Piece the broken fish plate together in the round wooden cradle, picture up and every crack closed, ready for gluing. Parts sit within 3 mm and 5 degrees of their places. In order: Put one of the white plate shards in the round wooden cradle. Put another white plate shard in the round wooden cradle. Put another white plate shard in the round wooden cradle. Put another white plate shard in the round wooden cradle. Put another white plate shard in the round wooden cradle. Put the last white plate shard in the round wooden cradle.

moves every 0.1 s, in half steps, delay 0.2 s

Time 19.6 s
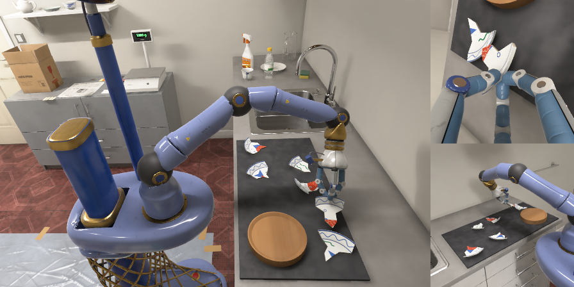C536 R580670400483585449527553580002t500489647i506505645m493505645e511598437

R438500437498568504500
R429500431500580506500i493494496
R429500431502586506500
R434500435502586506500
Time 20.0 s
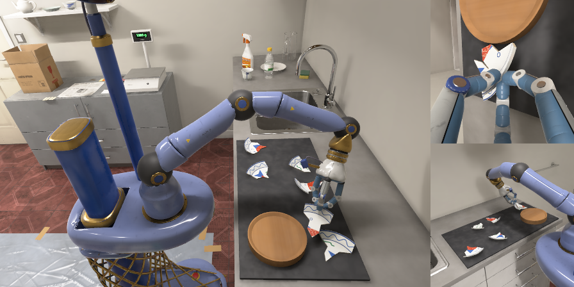C536 R567670388460583461557555560002t500489647i506505645m493505645e515599428

R442498440502586506500e519518427
R450498444502588506500e514518423
R458498447504588504500e512516415
R466498445506588504500e504516412
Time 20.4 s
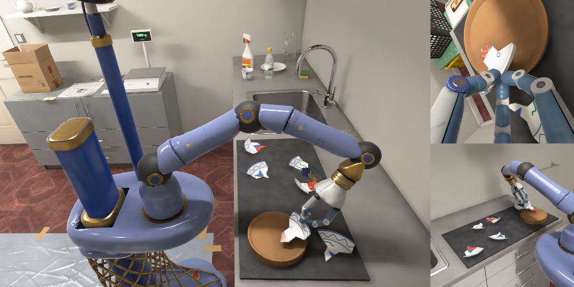C536 R554669376442581495580558515001t500489647i506505646m493505645e519602413

R476500444506586504500
R484500445504586502500
R492500445504580502500
R498500448504572500500e478502416
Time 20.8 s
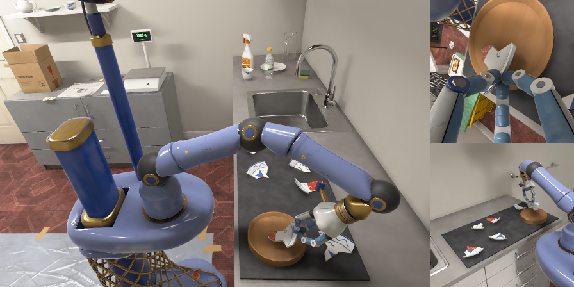C536 R549669364452579538569561460001t500489647i505505646m493505645e519605394

R501502456504556498500e475494430
R502502468502538498500e479494450
R503508484500522500500e488498473
R502510494e497502490
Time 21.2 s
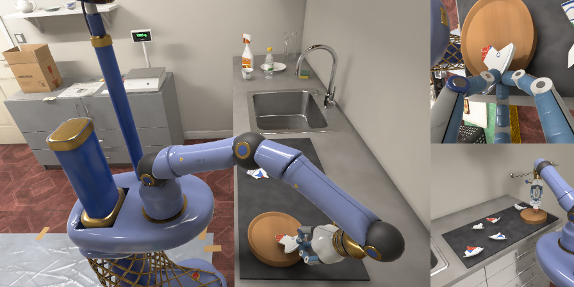C536 R550669357468578554551562441001t500489647i505505646m493505645e514605379

R500506498500502498500
hold
hold
R500500500
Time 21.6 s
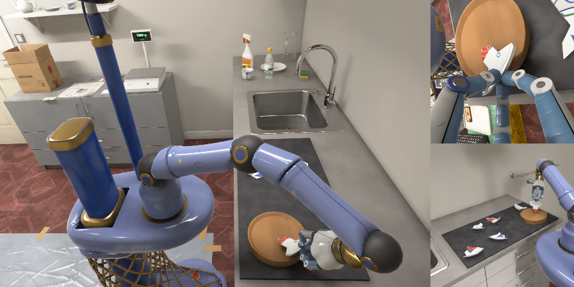C536 R550671356470578556549562439001t500489647i505505646m493505645e514605378

R500502500502500502500
R502510502509498509500
R504520502513498515500e499552452
R506524500509500513500e493542455
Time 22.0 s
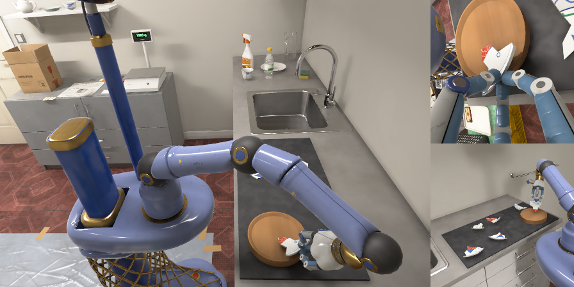C536 R550672356468575557547565441001t500489647i505505646m493505645e515608376

R504520500502502506500
R502520504500500504500
R502522504498500504500
R502520502
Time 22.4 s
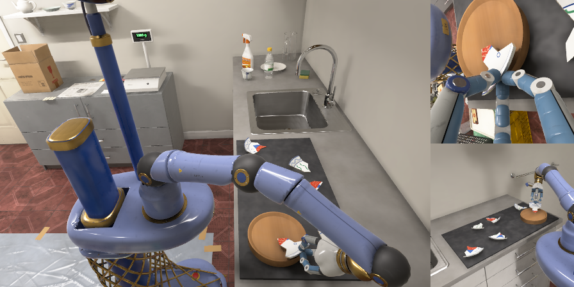C536 R551677357462571560542570443001t500489647i505505646m493505645e514615370

R500518502
R500516502
R500512502
R500508502
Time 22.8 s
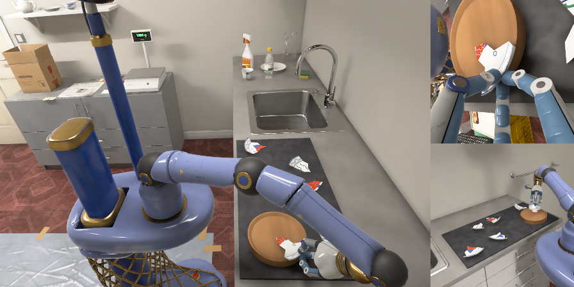C536 R551681357462571559542570442002t500489647i506505646m493505645e515617371

hold
R500502500
hold
hold
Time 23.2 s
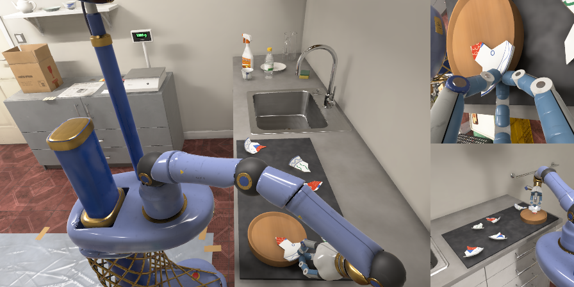C536 R551682357462571559542570442002t500489647i506505646m493505645e515617371

R500500498
hold
R500502498t500505497i497497497m503498498
Rt500498499i504501500m496501501
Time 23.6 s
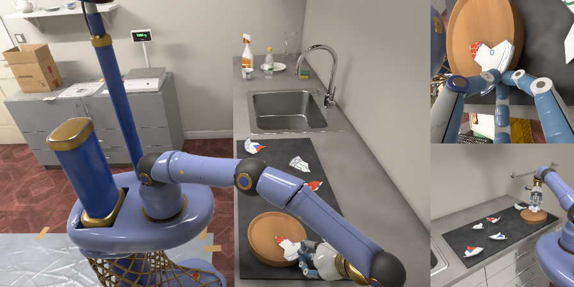C536 R551682357462571559542570442002t500489647i506505646m493505645e515617371

Rt500494500i509504501m492504502
Rt500494500i509504501m492504502
Rt500495500
Rt500498500
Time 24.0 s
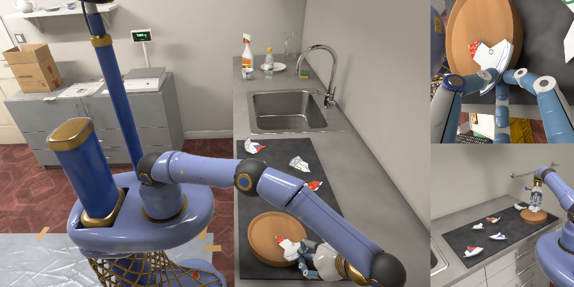C536 R551682357462571559542570442014t500484647i512507646m487507646e515618370

hold
R500496500t500498500i503501500m497501500
R500488498496500498500t500497500i504502500m497502500
R502476494492500495500i503502500m497502500
R502464494488496493500
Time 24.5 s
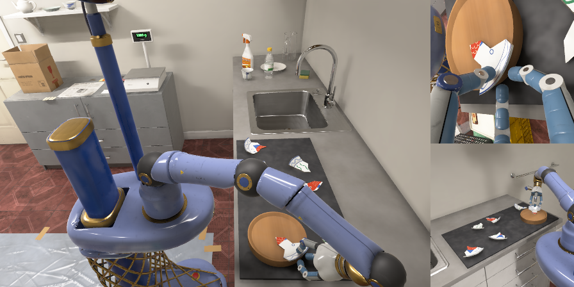C536 R551681356463572558542569442023t500480647i517509646m483509647e515616371

R498456498485490489500
R487458513483478487500
R472466530485462487500
R458482549487444487500
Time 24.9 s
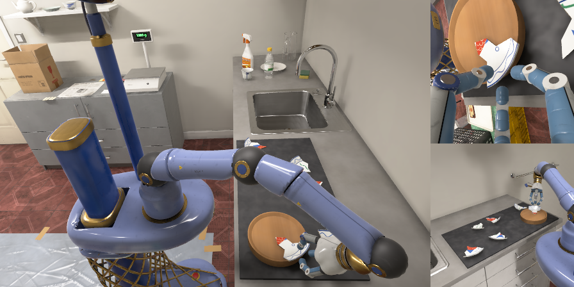C536 R551674356465579550550561438026t500479647i518511647m482511647e513603378

R447494564489428489500
R446500576493420489500
R452502581495418490500
R456504581497418490500
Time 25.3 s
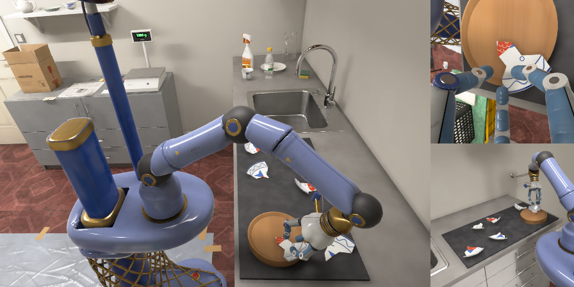C536 R540672369456587521582548469027t500479647i518511647m482511647e507584398

R462504583499418490500
R466504588501418492500
R469506592500416494500
R473506596502416494500
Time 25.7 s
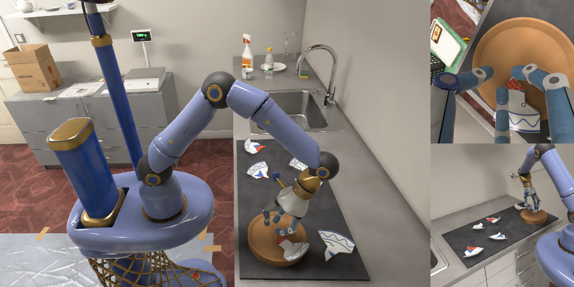C536 R532673384459591496590541515027t500479647i518511647m482511647e493570412

R475506600502416496500
R477506603502416498500
R480506607502416498500
R482506609502418500500
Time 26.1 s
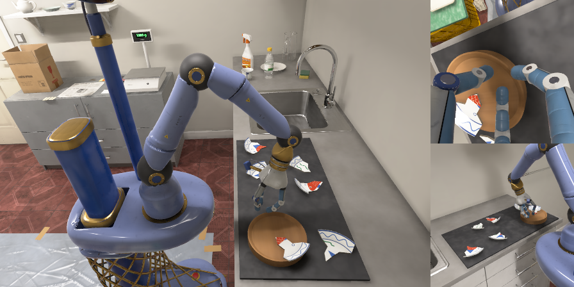C536 R526675405473593474564537567027t500479647i518511647m482511647e480563421

R482508611500418502500
R484508613498416500500
R486508617496416500500e473502542
R485508619494418500500
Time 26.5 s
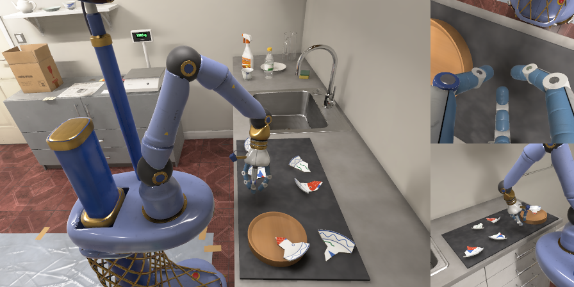C536 R522676428495593463511538592027t500479647i518511647m482511647e473561428

R487508623494418498500
R489506622494422496500
R491506622494424496500
R491508622494428494500
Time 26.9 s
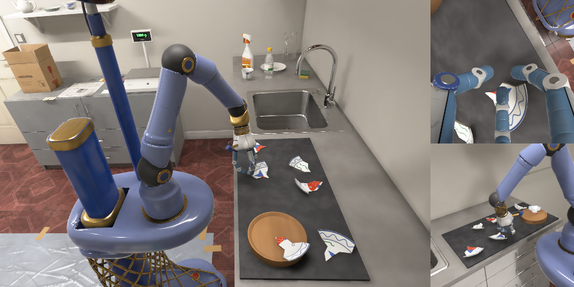C536 R519678458523590464450543575027t500479647i518511647m482511647e469563437

R489508620495430492500
R487506619495432492500
R488506615497438492500
R489506601501448492500
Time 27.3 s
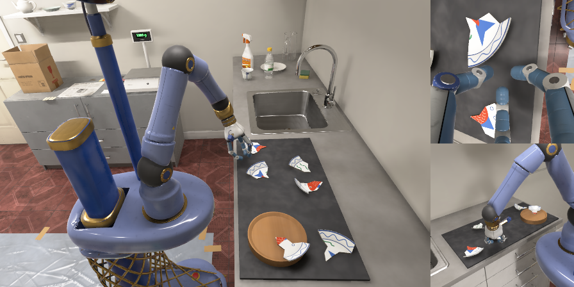C536 R517679482542587475424549542027t500479647i518511647m482511647e468567447

R490504580501458492500
R492502554500470494500
R498500532502482496500
R501500514502492498500
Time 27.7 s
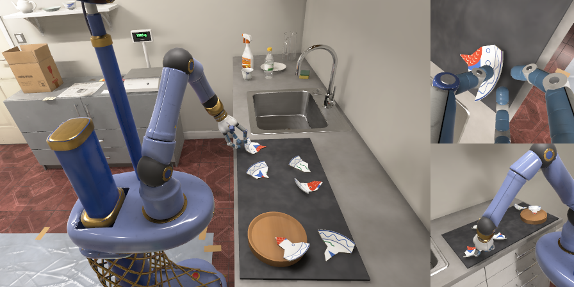C536 R515680503553584491416554512027t500479647i518511647m482511647e467570453

hold
hold
R500498498
hold
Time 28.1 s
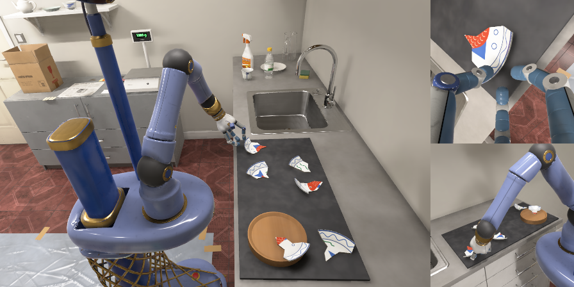C536 R514680506554584495417555507027t500479647i518511647m482511647e466571454

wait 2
R502498498
hold
R500500498
hold
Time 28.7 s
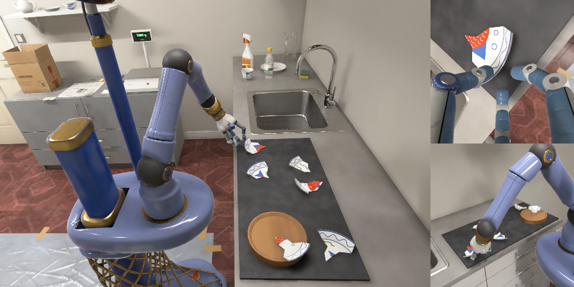C536 R515680505554584495417555508027t500479647i518511647m482511647e466570453

hold
R502504500
R504510500502500500500
R508516503
R510520501502500500500t500502500i499499500m502499500
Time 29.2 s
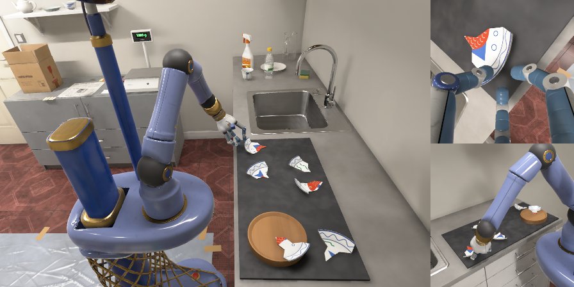C536 R515681505554584495417554508027t500479647i518511647m482511647e467571454

R510522501t500504499i496497499m505497498
R512520499502500500500t500502500i498499500m502498500
R514514499t500505500i496498500m504497500
R514508499i497498501m503498501
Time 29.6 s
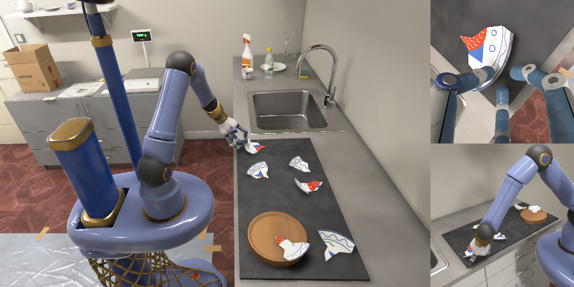C536 R518686506554584496416554509021t500481646i516509646m485509646e468573456

R510502499t500505500i496498500m504498500
Rt500505500i496497500m505497500
Rt500505500i495497500m505497500
Rt500505500m505497500
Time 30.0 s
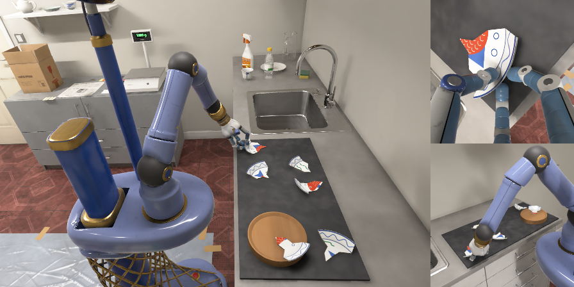C536 R519687506554584497416554509012t500486647i513507647m488507647e470574457

Rt500501499i499499499m502499499
Rt500504497i495496496m506496496
Rt500508495i490493493m510493493
Rt500511494i488492492m512492492
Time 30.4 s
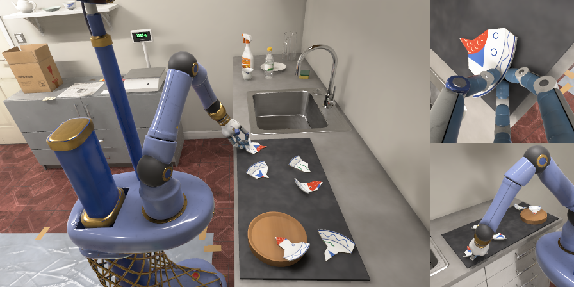C536 R519687506554584497416554509007t500488647i510506647m491506647e470574457

Ri490493494m509493494
Ri493493495m507493495
R500496500
R500494500
R500490500
